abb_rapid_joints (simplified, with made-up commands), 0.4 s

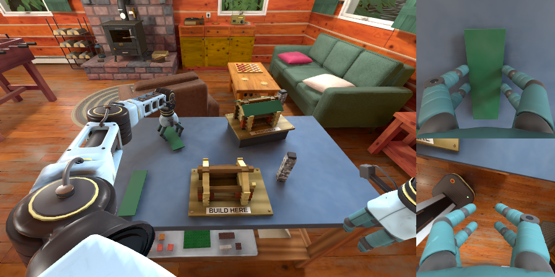R joints 86 40 -75 111 -89 103 -71, 425 -118 191, 0 0 -100, 78 -62 0, 31, tips 19 -24 131, 19 24 131, -19 24 131, -19 -24 131. L joints 72 63 -84 42 -91 74 -42, 490 613 19, 3 7 -100, 92 -38 0, 53, tips 18 34 131, 19 -35 131, -19 -35 131, -19 35 131. Torso joints 666. Base. Head 40 42. Camera 118 56 572, 57 48 -67, 64 -77 0
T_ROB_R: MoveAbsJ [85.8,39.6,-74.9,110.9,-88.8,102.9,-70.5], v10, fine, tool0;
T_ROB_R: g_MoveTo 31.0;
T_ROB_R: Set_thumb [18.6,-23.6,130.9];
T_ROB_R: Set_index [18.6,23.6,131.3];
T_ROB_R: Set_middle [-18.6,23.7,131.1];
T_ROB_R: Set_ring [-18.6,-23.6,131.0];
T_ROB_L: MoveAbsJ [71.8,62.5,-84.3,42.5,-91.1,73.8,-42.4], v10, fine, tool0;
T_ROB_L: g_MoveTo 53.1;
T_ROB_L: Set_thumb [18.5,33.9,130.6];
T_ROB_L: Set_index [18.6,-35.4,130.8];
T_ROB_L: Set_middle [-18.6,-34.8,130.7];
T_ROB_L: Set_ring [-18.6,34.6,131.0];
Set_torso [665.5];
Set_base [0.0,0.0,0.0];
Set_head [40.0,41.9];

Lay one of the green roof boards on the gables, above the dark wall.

T_ROB_R: MoveAbsJ [85.8,39.6,-74.9,111.0,-88.8,102.9,-70.5], v10, fine, tool0;
T_ROB_R: g_MoveTo 30.8;
T_ROB_R: Set_index [18.6,23.3,131.3];
T_ROB_R: Set_middle [-18.6,24.0,131.0];
T_ROB_R: Set_ring [-18.6,-23.9,130.9];
T_ROB_L: MoveAbsJ [76.8,65.8,-83.7,48.3,-93.3,80.2,-38.4], v100, fine, tool0;
T_ROB_L: g_MoveTo 23.2;
T_ROB_L: Set_thumb [18.5,25.1,129.3];
T_ROB_L: Set_index [18.6,-21.4,129.0];
T_ROB_L: Set_middle [-18.6,-21.0,128.9];
T_ROB_L: Set_ring [-18.6,21.7,129.3];
Set_head [39.9,41.9];
